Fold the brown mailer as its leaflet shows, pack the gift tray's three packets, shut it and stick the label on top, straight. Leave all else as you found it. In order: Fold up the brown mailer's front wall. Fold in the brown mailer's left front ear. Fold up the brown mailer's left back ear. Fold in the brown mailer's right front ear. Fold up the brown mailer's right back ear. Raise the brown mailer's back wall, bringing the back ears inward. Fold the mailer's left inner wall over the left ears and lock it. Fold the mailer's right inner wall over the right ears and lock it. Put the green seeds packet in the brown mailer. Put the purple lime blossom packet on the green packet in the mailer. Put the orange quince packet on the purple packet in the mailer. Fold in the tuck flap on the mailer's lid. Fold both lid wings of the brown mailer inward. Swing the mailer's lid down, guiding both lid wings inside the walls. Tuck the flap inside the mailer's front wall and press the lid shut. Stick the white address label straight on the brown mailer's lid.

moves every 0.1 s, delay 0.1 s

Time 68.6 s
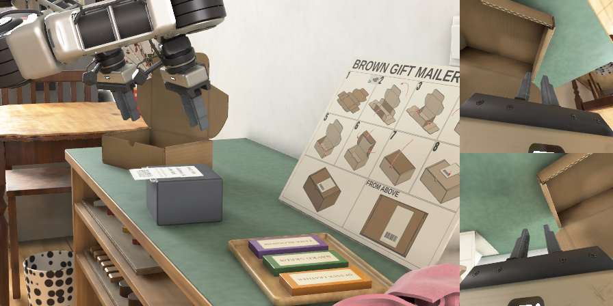C512 R488557595527594520455494589030e488497516 L445561648527593524424505564020e369487663

R516497433499546514503 L490485499477478497500
R518499433499546514500 L489487501475477497500
R519500433499545514508e485516449 L489488503475477497500
R520501433499545514500e481518450 L489489506475477497500
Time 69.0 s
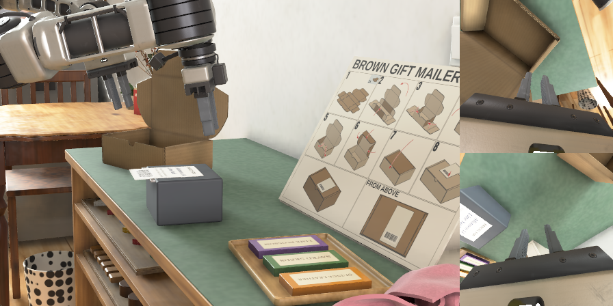C512 R495556566516599505522492597042e485502494 L440555648527596500409526531020e359490667

R520501434499546513508 L489490506475477497500
R520501436500547509500 L490491507475477497500e473512507
R522500437500547504509 L491492508475477497500
R522500437500548502500 L491492507476478497500
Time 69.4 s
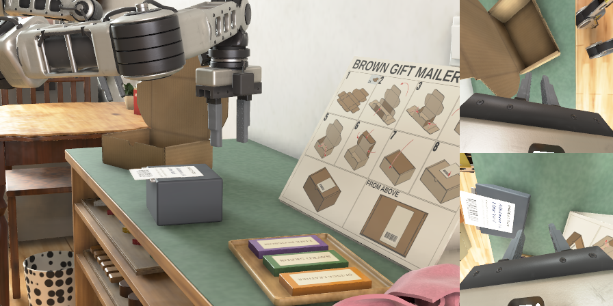C512 R503556538501600501580499561059e476511475 L436550651536590475407533486020e346495672

R522502438499548501500 L492492507476478497500
R523506440499548500500 L494491507475477497500
R522510443499548500500e480519484 L494492507475477498500
R521514446499547500500e484516488 L495492506475477497500
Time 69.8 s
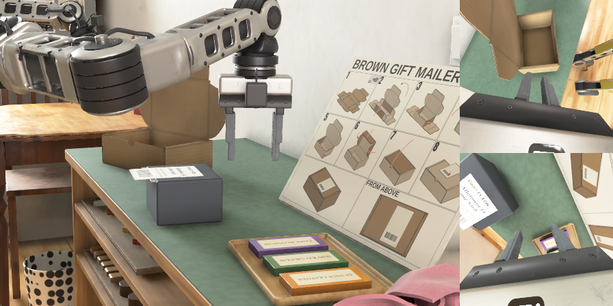C512 R513558512500600500600500493058e465521463 L433546654551575459420523444020e334502673

R521517450499547499500e485513490 L497493505477479497500
R520519453499548499500e489509493 L497496504486487498500
R519519456500548500500e493506496 L498498503
R517519459500548500500e495504497
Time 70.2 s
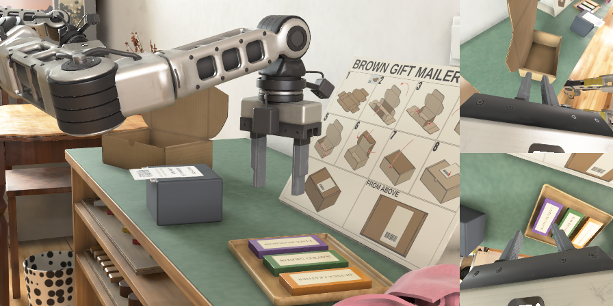C512 R521565491500600500571500430058e459526459 L431544656564562454437507422020e325507673

R516516463499544499500e498503499
R514515467499528500500 L500501500500500500500
R513513471500511499500
R508508481
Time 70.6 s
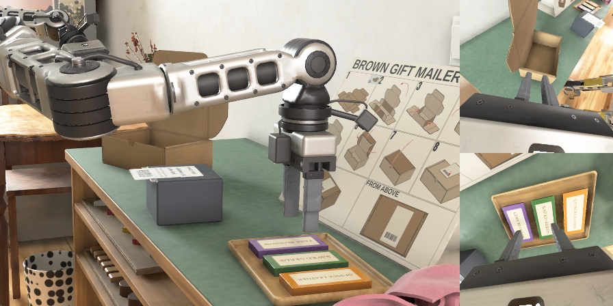C512 R527572475499600500527500404058e458527458 L431544657564562454437507422020e325507673

R503503492
R501501498
hold
hold
hold
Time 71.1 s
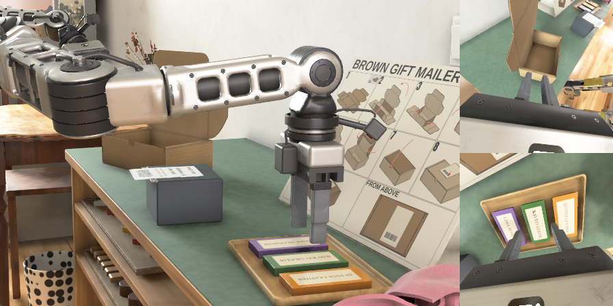C512 R529574471500600500526500404058e458527458 L431544657564562454437507422020e325507673

hold
L499500500
R500499500 L498499499
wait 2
R500500500
hold
R499501500
R499509499
